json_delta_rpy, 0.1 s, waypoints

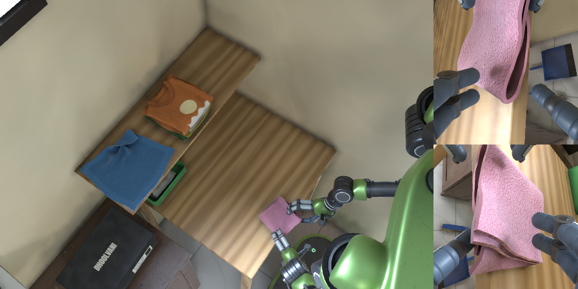R 286 -47 831, 66 55 -52, 62 0 79, 50, tips 0 -34 145, 12 33 146, -12 33 147. L 281 55 820, 67 -52 -53, -62 0 -78, 50, tips 0 34 145, 12 -33 146, -12 -33 146. Base. Camera 183 499 2493, 28 -34 -90, -81 -58 -4

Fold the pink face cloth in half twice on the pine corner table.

{"right": {"position": {"x": -2.9, "y": -3.9, "z": -8.3}, "rotation": {"roll": -0.5, "pitch": 0.1, "yaw": -0.4}, "thumb": {"thumb_x": 0.0, "thumb_y": -0.1, "thumb_z": -0.1}, "index": {"index_x": 0.0, "index_y": 0.7, "index_z": -0.3}, "middle": {"middle_x": 0.0, "middle_y": 0.2, "middle_z": 0.0}}, "left": {"position": {"x": -15.0, "y": 6.6, "z": 0.6}, "rotation": {"roll": -0.4, "pitch": -0.4, "yaw": -0.6}, "thumb": {"thumb_x": 0.0, "thumb_y": 0.3, "thumb_z": 0.1}, "index": {"index_x": 0.0, "index_y": 0.2, "index_z": -0.1}, "middle": {"middle_x": 0.0, "middle_y": -0.7, "middle_z": 0.1}}, "base": {"forward": 0.0, "left": -0.4, "turn_left": 0.0}}
